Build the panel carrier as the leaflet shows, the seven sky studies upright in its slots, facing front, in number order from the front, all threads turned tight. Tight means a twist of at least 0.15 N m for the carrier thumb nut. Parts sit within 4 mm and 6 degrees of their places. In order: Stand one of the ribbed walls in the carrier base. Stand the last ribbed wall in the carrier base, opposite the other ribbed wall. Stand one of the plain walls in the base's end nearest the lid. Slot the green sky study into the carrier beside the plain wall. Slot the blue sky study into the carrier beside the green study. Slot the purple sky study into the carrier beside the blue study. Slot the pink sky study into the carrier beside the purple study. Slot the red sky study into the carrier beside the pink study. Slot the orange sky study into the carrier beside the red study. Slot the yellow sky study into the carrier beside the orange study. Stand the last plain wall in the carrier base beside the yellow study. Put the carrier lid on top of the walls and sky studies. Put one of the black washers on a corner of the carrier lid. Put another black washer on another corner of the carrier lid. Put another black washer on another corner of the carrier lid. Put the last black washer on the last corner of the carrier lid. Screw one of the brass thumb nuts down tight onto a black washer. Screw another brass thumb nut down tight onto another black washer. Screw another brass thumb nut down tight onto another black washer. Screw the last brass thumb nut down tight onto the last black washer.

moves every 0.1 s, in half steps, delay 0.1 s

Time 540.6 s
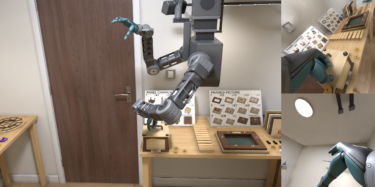C521 R470542630439533428453412500096t515488623i521606624m504606625r487607622e520623715 L515707623500600500441500419028t515475625i524432625m506432626r490459566e532634530

L528496502502464501500
L528496502500462500500
L529496503500462500500
L528498502500462500500
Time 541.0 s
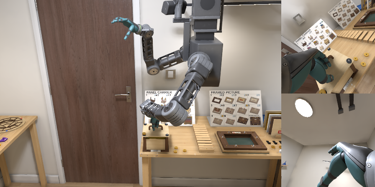C521 R470542630439533428453412500096t515488623i521606624m504606625r487607622e520623715 L521706624500600499465499406028t515475625i524432625m506432626r490459566e539633523

L529498503501462498500
L529498503503462499500
L528500502502462501500
L528500502500462500500
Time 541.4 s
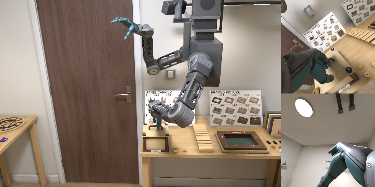C521 R470542630439533428453412500096t515488623i521606624m504606625r487607622e520623715 L527706624500600500496500400028t515475625i524432625m506432626r490459566e547633518

L529500503500462500500
L528500502500462500500
L528502502500462500500
L528502502502462501500
